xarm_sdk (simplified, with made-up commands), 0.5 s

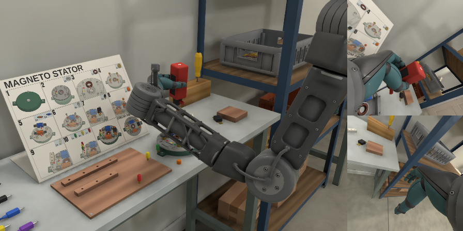R 384 -31 109, 0 0 -100, 100 0 0, 86, tips 15 -4 125, 24 97 125, 6 98 125, -10 40 66. L 469 455 204, 38 -92 -11, -92 -39 7, 35, tips 8 -23 123, 21 -72 126, 5 -75 126, -12 -77 122. Base. Camera -473 733 529, 88 -25 -41, -27 -96 1
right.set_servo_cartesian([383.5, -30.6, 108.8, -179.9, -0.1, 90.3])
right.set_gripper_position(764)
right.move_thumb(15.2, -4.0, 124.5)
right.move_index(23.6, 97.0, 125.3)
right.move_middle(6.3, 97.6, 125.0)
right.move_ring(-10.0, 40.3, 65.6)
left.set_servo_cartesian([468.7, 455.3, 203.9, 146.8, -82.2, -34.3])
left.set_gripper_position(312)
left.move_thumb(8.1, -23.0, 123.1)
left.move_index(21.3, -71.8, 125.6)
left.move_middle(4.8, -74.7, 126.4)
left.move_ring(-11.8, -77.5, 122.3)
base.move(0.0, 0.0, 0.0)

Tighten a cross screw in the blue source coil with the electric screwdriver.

right.set_servo_cartesian([383.8, -30.3, 108.6, -180.0, -0.1, 90.3])
right.set_gripper_position(763)
right.move_thumb(15.2, -4.0, 124.4)
right.move_index(24.1, 97.2, 125.3)
right.move_middle(6.3, 97.8, 125.0)
right.move_ring(-10.0, 40.3, 65.9)
left.set_servo_cartesian([467.9, 455.3, 207.1, 144.1, -82.4, -27.4])
left.set_gripper_position(182)
left.move_thumb(19.3, -67.0, 103.1)
left.move_index(20.0, -45.7, 116.4)
left.move_middle(4.8, -59.1, 122.0)
left.move_ring(-11.9, -70.2, 121.2)
